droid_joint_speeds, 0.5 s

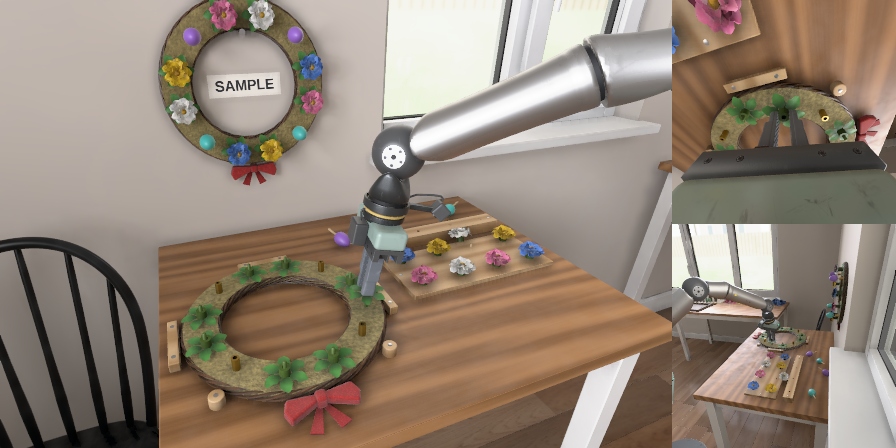R joints -7 46 4 71 3 54 -31, 701 128 65, 14 11 -98, -63 77 0, 15. Torso joints 410. Base. Camera 483 645 454, 42 -79 -45, -88 -47 0

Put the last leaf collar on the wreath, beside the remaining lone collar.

[0.00, 0.03, 0.00, 0.02, 0.00, -0.05, 0.00, 1.00, 0.000, 0.000, 0.000, 0.000]
